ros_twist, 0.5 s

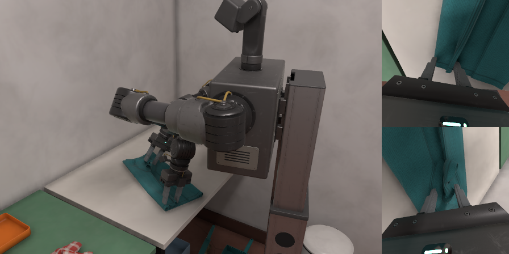R 497 -198 35, 37 47 -80, 49 63 60, 42. L 304 40 29, 17 21 -96, -60 -76 -27, 42. Base. Camera -73 954 764, 28 -87 -40, -95 -31 1

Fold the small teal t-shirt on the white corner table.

right_twist: {linear: {x: -0.023, y: -0.030, z: 0.022}, angular: {x: -0.12, y: 0.07, z: 0.13}}
right_gripper: {position: 0.044}
left_twist: {linear: {x: -0.019, y: -0.024, z: 0.010}, angular: {x: -0.21, y: 0.16, z: 0.00}}
left_gripper: {position: 0.045}
cmd_vel: {linear: {x: 0.000, y: 0.000}, angular: {z: 0.000}}
